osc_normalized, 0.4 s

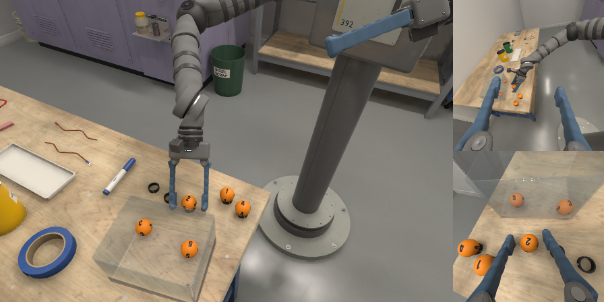R 699 -147 828, 53 37 -76, 57 -82 0, 64. L 428 23 1199, 37 -78 -51, -92 -23 -33, 124. Camera 953 166 1425, -56 -42 -72, -61 79 1

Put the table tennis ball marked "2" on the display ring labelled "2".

[0.000, -0.001, -0.008, 0.000, 0.000, 0.000, 0.56, 0.000, 0.000, 0.000, 0.000, 0.000, 0.000, -1.00]
